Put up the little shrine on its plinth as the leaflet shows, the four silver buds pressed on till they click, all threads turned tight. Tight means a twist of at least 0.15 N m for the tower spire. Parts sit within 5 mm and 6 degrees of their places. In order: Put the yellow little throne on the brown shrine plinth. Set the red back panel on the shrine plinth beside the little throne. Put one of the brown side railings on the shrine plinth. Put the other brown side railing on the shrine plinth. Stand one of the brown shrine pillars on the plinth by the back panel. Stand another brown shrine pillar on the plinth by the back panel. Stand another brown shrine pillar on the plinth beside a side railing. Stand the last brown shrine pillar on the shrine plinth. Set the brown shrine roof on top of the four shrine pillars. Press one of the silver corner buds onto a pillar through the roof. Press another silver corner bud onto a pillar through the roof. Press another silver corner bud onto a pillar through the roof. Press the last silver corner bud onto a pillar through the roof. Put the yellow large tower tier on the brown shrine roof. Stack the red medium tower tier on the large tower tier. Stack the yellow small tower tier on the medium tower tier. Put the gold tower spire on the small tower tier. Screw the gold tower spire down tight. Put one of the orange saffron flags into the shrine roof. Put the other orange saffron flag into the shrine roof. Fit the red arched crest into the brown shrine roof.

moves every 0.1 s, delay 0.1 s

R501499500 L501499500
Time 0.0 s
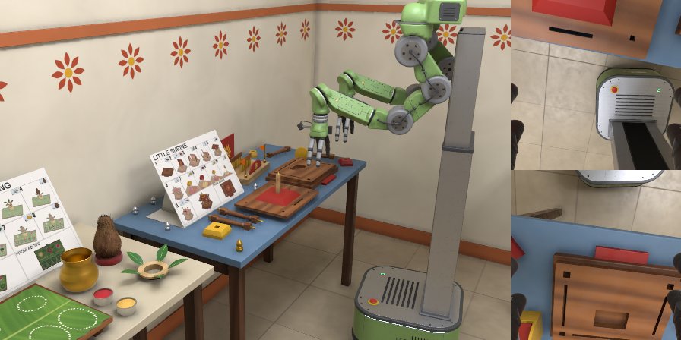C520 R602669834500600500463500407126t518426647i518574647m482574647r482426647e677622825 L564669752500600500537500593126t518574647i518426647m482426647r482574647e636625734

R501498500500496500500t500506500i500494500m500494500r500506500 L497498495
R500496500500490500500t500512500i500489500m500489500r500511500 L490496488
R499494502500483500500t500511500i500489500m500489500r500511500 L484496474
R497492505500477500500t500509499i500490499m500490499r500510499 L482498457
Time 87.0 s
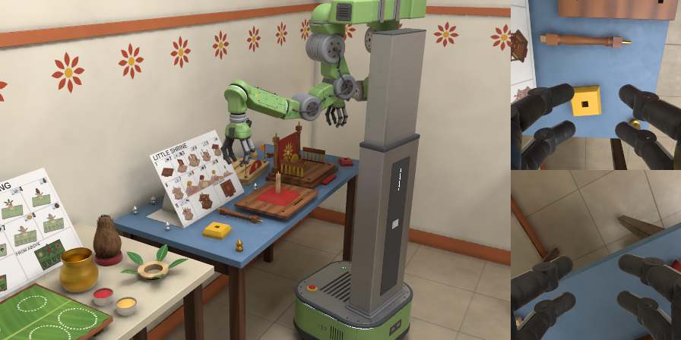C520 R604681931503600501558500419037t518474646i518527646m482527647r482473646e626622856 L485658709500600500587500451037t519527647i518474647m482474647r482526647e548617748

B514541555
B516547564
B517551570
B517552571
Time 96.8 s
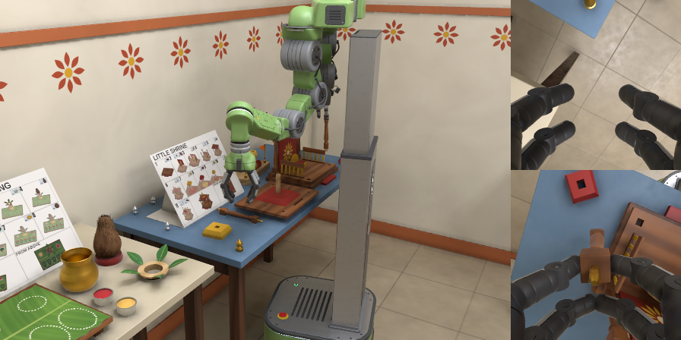C520 R583658879510599499484501401018t518483646i518517646m482505642r482494642e569617805 L490658627500600500600500495037t519527647i518474647m482474647r482526647e529617690

R508504467499518500500
R505506473498518500500
R502508483498515500500
R498512490498510500500
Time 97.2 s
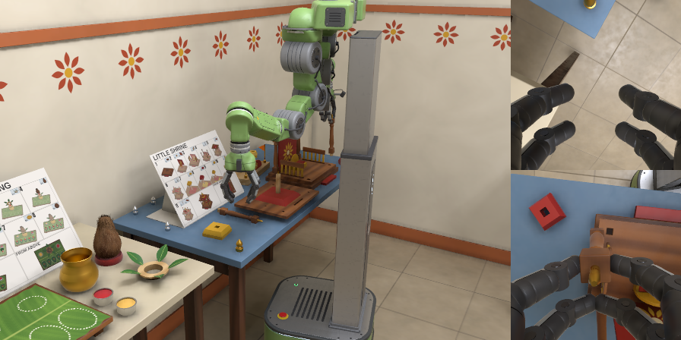C520 R587659864509600497458501409018t518483646i518517646m482505642r482494642e567619794 L490659627500600500600500496037t519527647i518474647m482474647r482526647e529617690

R494515495499505500500
R492516498
R495511499
hold
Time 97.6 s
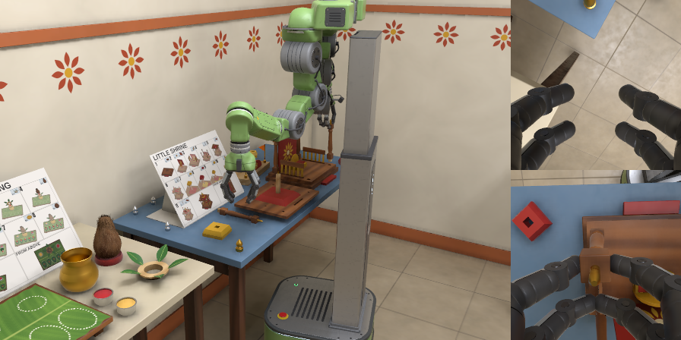C520 R584665861509599495449500414018t518483646i518517646m482505642r482494642e566622791 L490659627500600500600500496037t519527647i518474647m482474647r482526647e529617690

hold
hold
R500504502
R499507503
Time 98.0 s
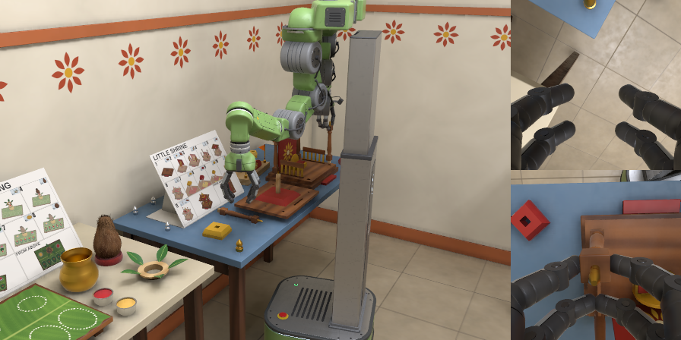C520 R584666860509599495449500414018t518483646i518517646m482505642r482494642e566623791 L490659627500600500600500495037t519527647i518474647m482474647r482526647e529617690

R499506503
R501504499
R508503489
R515504478
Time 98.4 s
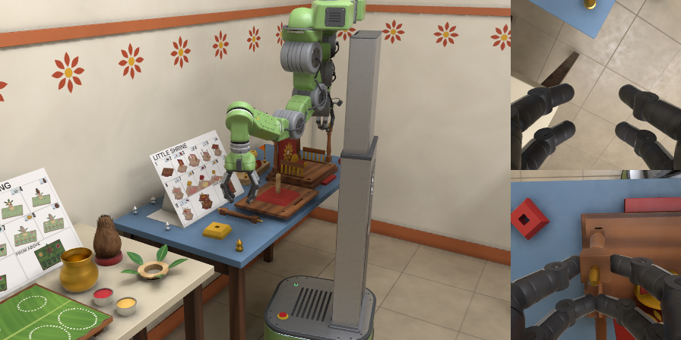C520 R584669861509599495449500414018t518483646i518517646m482505642r482494642e566624791 L490658627500600500600500495037t519527647i518474647m482474647r482526647e529617690

R516505472
R514506472
R512505479
R510503486
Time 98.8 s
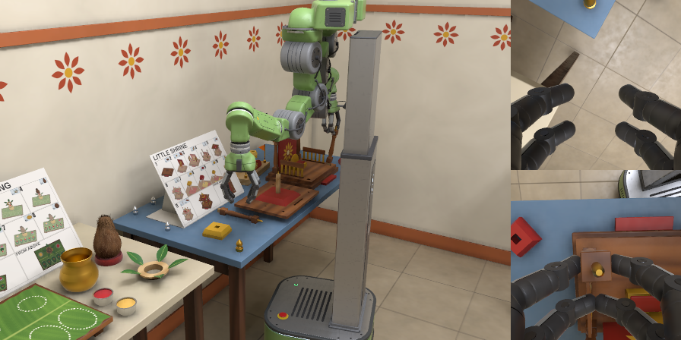C520 R590670851509600495449500414018t518483646i518517646m482505642r482494642e562624782 L490659627500600500600500495037t519527647i518474647m482474647r482526647e529617690

R509503491
R508504494
R503503499
R497500506
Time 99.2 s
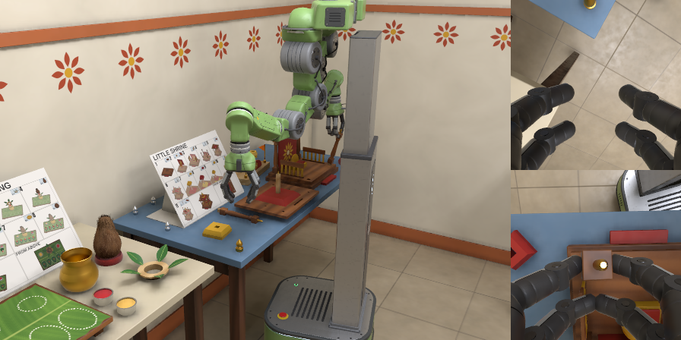C520 R594672846509600495449500414018t518483646i518517646m482505642r482494642e559624780 L490659627500600500600500495037t519527647i518474647m482474647r482526647e529617690

R490498515
R486496522
R484496527
R484498527
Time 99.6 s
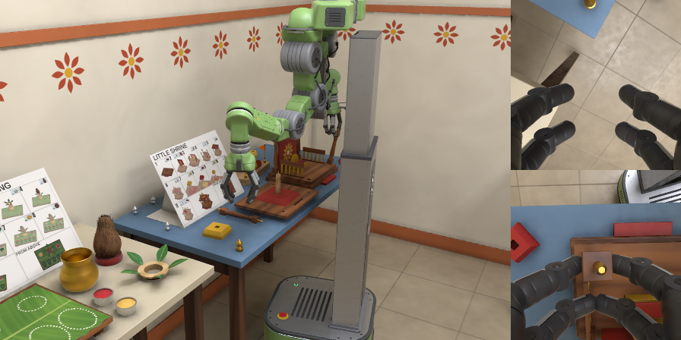C520 R590671851509599495449500414017t518484646i518517646m482505642r482494642e562624783 L490659627500600500600500495037t519527647i518474647m482474647r482526647e529617690

R490499517
R497500506500501500500
hold
hold
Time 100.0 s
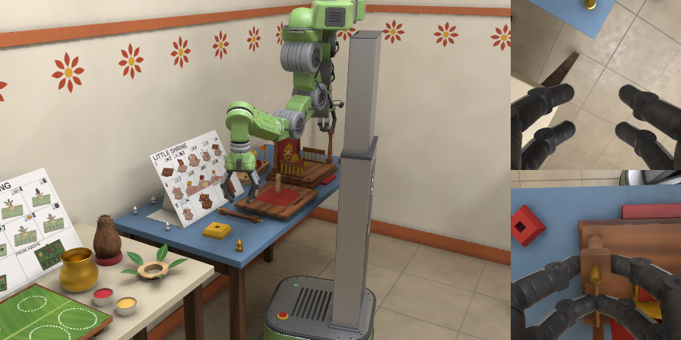C520 R585670859509599494449500414017t518483646i518516646m482505642r482494642e566625789 L490658627500600500600500495037t519527647i518474647m482474647r482526647e529617690

R501503500t500513495i500483493m500492496r500509496
R501506500t500505498i500494498m500497499r500503499
R500505500t500500499i500501500m500501500r500499500
Rt500499500m500501500r500499500
